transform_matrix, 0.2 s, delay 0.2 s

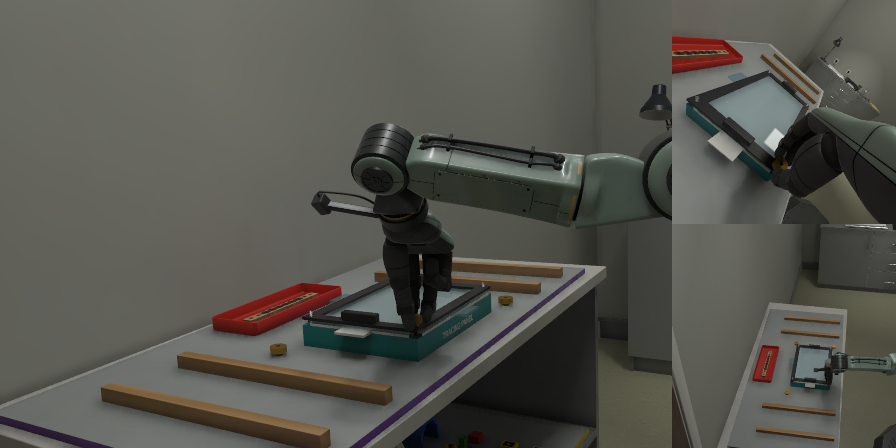R 586 -156 80, 0 0 -100, -25 -97 0, 16, tips 19 38 148, 30 74 150, 8 72 150, -13 52 67. Base. Camera 451 879 370, 22 -96 -15, -97 -22 -6
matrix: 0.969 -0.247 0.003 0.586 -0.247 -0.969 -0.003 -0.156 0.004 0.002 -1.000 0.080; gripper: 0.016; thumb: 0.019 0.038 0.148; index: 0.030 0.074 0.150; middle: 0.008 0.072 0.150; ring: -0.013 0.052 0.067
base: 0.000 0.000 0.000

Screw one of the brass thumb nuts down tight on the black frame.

matrix: 0.926 -0.377 -0.004 0.589 -0.377 -0.926 -0.001 -0.158 -0.004 0.002 -1.000 0.080; gripper: 0.001; thumb: 0.025 0.056 0.143; index: 0.029 0.065 0.147; middle: 0.008 0.067 0.147; ring: -0.013 0.051 0.067
